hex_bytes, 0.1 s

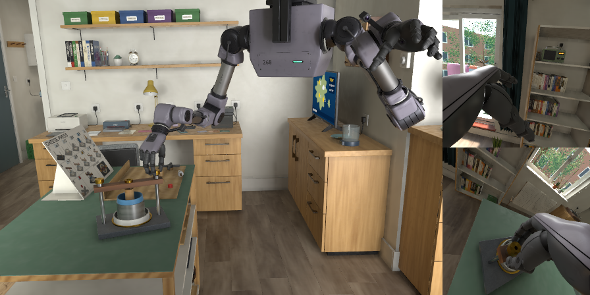R -250 409 1322, -2 100 1, -40 1 -92, 34, tips 15 22 124, 23 71 125, 5 71 125, -11 40 65, -27 38 58. L 369 9 813, -52 59 -62, -45 42 79, 96, tips 15 12 123, 26 -105 124, 5 -106 125, -16 -106 122, -40 -102 103. Base. Camera 607, -1 24 97, 100 2 0

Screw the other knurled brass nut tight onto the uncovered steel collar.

7FC7F68007FC7FC56AA4F8008008008008008008008008008027FB80C800800800800800800800800800000800800800800800800800800800800800800800800800800800800
